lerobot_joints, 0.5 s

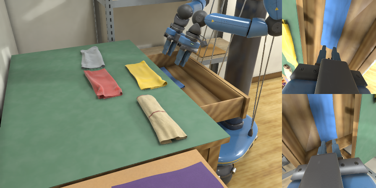R joints -43 -24 120 -17 -79 -45, 321 -76 798, 41 0 -91, 91 -2 41, 22. L joints -43 -23 120 -16 -79 -48, 324 72 798, 40 -1 -91, -91 2 -40, 22. Torso joints 687. Base. Camera 919 1103 1312, -31 -81 -50, -93 36 -2
{"right_j1.pos": -43.2, "right_j2.pos": -24.1, "right_j3.pos": 120.2, "right_j4.pos": -16.7, "right_j5.pos": -78.7, "right_j6.pos": -45.1, "right_grip.pos": 24, "left_j1.pos": -42.8, "left_j2.pos": -23.5, "left_j3.pos": 119.9, "left_j4.pos": -15.8, "left_j5.pos": -78.5, "left_j6.pos": -47.8, "left_grip.pos": 23, "t1.pos": 686.7, "forward.pos": 0.0, "left.pos": 0.0, "turn_left.pos": 0.0}

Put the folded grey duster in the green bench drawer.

{"right_j1.pos": -25.6, "right_j2.pos": -19.9, "right_j3.pos": 126.5, "right_j4.pos": -10.8, "right_j5.pos": -85.0, "right_j6.pos": -64.1, "right_grip.pos": 16, "left_j1.pos": -42.5, "left_j2.pos": -11.1, "left_j3.pos": 119.2, "left_j4.pos": -16.0, "left_j5.pos": -89.7, "left_j6.pos": -51.0, "left_grip.pos": 16, "t1.pos": 686.7, "forward.pos": -0.1, "left.pos": 0.0, "turn_left.pos": 0.0}
